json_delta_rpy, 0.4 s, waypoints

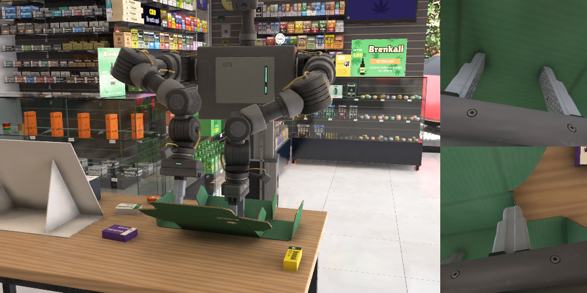R 605 -119 94, 30 -2 -95, -9 -100 0, 0. L 504 32 15, 0 0 -100, 99 -10 0, 69. Base. Camera 1849 251 494, -96 -19 -18, -19 98 -1

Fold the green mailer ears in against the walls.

{"right": {"position": {"x": -47.8, "y": 4.8, "z": -9.9}, "rotation": {"roll": -1.2, "pitch": -9.5, "yaw": 0.1}}, "left": {"position": {"x": 1.2, "y": 0.9, "z": -7.1}, "rotation": {"roll": 0.0, "pitch": 0.0, "yaw": 0.4}, "grip": 0.64}, "base": {"forward": 0.1, "left": 0.0, "turn_left": 0.0}}
